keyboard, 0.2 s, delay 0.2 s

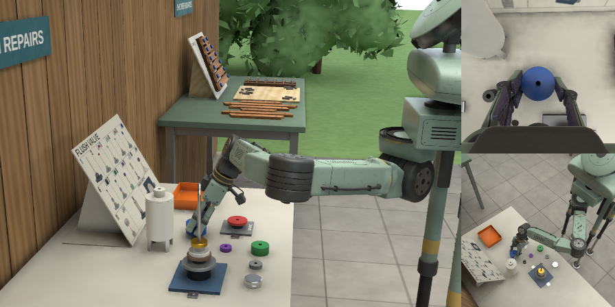R -81 657 1493, -45 89 6, 12 0 99, 57. Base. Camera 691, 1 29 96, 100 -2 0

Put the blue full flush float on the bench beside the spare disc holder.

> f1 z19
